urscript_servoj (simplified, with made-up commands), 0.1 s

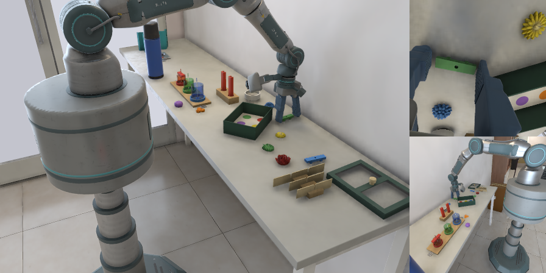R joints -6 76 63 -1 47 -93, 687 66 17, -10 -2 -99, -98 -17 10, 73. Torso joints 377. Base. Camera 35 -1042 685, 25 82 -51, 95 -32 -4
servoj([-0.1037, 1.3250, 1.0911, -0.0137, 0.8223, -1.6293])
rq_move(49)
set_torso([0.377])
set_base([0.000, 0.000, 0.0000])

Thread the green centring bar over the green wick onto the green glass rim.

servoj([-0.1031, 1.3259, 1.0872, -0.0141, 0.8266, -1.6296])
rq_move(94)
set_base([0.000, 0.000, 0.0001])
